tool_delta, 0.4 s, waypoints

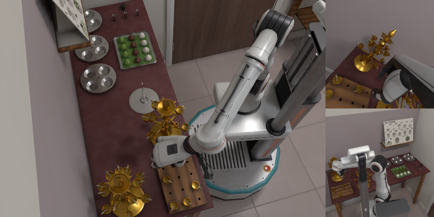R 12 1176 379, -4 99 10, -100 -3 -9, 21, tips 22 37 177, 22 97 178, 9 62 105, -14 57 94, -31 55 85. Base. Camera 1358, 0 88 47, 100 0 0

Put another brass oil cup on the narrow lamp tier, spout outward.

R597473562510475546500t500500500i500499500m500500500l500500500
